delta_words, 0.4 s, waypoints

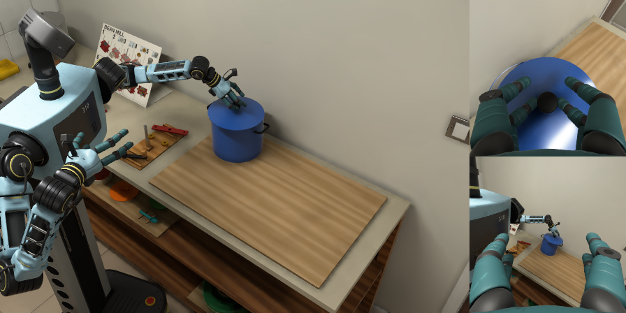R -334 771 928, 28 10 96, 93 -27 -24, 112, tips 19 -66 131, 19 66 131, -19 66 131, -19 -66 131. L 15 1080 1540, 67 74 8, 11 1 -99, 50, tips 19 33 131, 19 -33 131, -19 -22 130, -19 22 130. Base. Camera 1363, 0 66 75, 100 0 0

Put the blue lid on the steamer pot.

R right 0 L right 1 down 6 away 49 ccw 8 tipright 3 open 1t500500500i500500500m500517494r500483494 B500500500
